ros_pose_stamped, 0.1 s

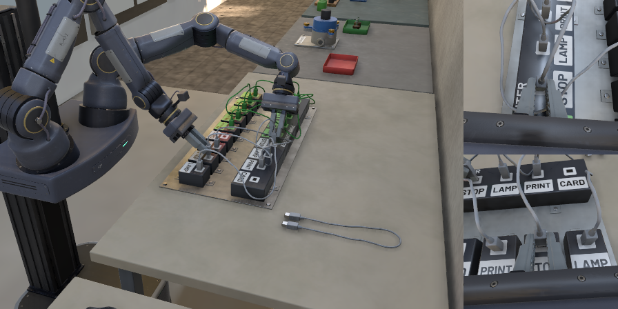R 442 68 79, 77 0 -64, 0 -100 0, 15. L 615 214 79, 1 -65 -76, -100 1 -1, 13. Base. Camera 899 -1043 754, -28 82 -50, 95 32 0
right_pose: {position: {x: 0.4420, y: 0.0677, z: 0.0787}, orientation: {x: 0.905, y: -0.001, z: 0.425, w: 0.001}}
right_gripper: {position: 0.0149}
left_pose: {position: {x: 0.6155, y: 0.2135, z: 0.0788}, orientation: {x: 0.659, y: -0.667, z: 0.248, w: 0.241}}
left_gripper: {position: 0.0129}
base: {forward: 0.0000, left: 0.0000, turn_left: 0.000}

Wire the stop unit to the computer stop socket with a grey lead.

right_pose: {position: {x: 0.4419, y: 0.0674, z: 0.0720}, orientation: {x: 0.905, y: -0.001, z: 0.425, w: 0.001}}
right_gripper: {position: 0.0000}
left_pose: {position: {x: 0.6149, y: 0.2132, z: 0.0726}, orientation: {x: 0.659, y: -0.667, z: 0.248, w: 0.241}}
left_gripper: {position: 0.0000}
